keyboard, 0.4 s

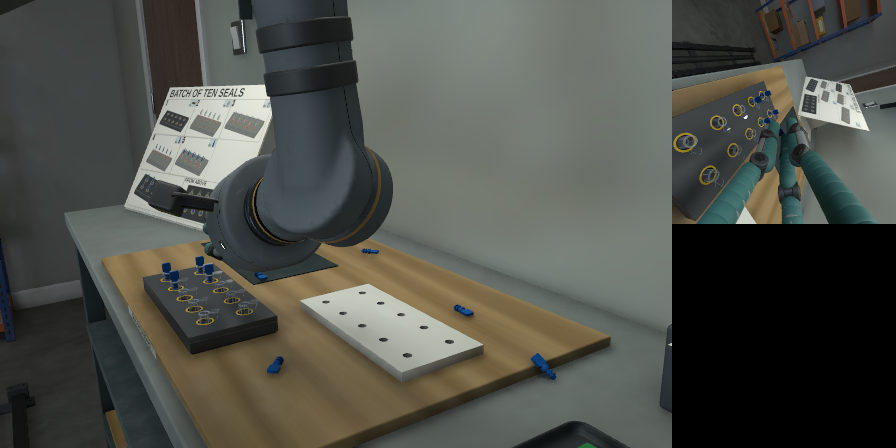R -145 178 653, -46 34 82, -50 -87 8, 13. Base. Camera 278, -1 25 97, 100 4 0

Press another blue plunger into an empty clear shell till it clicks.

> d1 f10 s1 e5 j22 x5
